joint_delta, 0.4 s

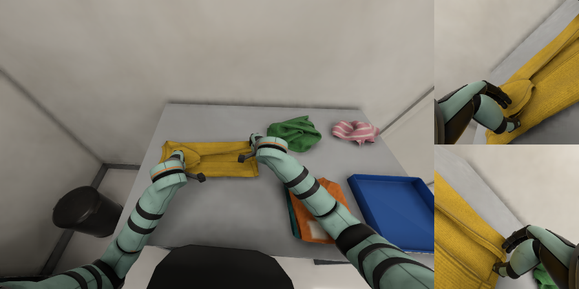R joints 34 22 -33 107 31 -95 73, 530 -98 26, 15 1 -99, 99 5 15, 30, tips 13 18 104, 18 60 105, 4 60 105. L joints 12 10 -25 128 17 -114 78, 430 162 32, 14 4 -99, -95 -28 -15, 29, tips 12 -18 105, 18 -60 105, 4 -60 105. Torso joints 231. Base. Camera 145 6 548, 61 6 -79, 8 -100 -1

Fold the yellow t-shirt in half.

R502473535510600379509501t500500501i500501500 L510466524510602377532501t500500500i500499500m500500500 B500500500
